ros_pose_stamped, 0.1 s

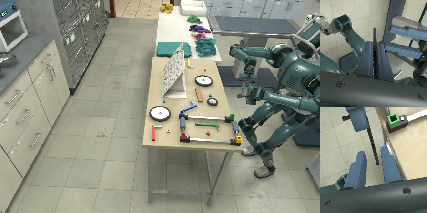R 438 36 996, 29 61 -74, 90 -43 -1, 23. L 455 92 1002, -30 -68 -67, -28 -61 74, 4. Base. Camera 1297 1056 1882, -19 -73 -66, -97 23 4
right_pose: {position: {x: 0.4376, y: 0.0356, z: 0.9956}, orientation: {x: -0.791, y: -0.495, z: -0.303, w: 0.194}}
right_gripper: {position: 0.0234}
left_pose: {position: {x: 0.4548, y: 0.0924, z: 1.0024}, orientation: {x: 0.893, y: -0.193, z: -0.079, w: 0.399}}
left_gripper: {position: 0.0043}
base: {forward: 0.0000, left: 0.0000, turn_left: 0.000}

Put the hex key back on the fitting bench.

right_pose: {position: {x: 0.4429, y: 0.0460, z: 0.9826}, orientation: {x: -0.791, y: -0.495, z: -0.303, w: 0.194}}
left_pose: {position: {x: 0.4547, y: 0.0923, z: 1.0026}, orientation: {x: 0.893, y: -0.193, z: -0.079, w: 0.399}}
left_gripper: {position: 0.0000}
base: {forward: 0.0001, left: 0.0000, turn_left: 0.000}
